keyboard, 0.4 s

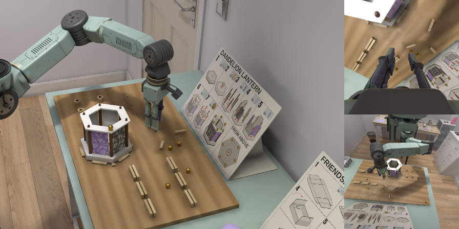R -8 895 1222, 0 100 0, 47 0 88, 34. Base. Camera 1054, 3 58 81, 100 -5 0

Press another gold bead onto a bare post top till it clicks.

> d44 f57 w17 q32
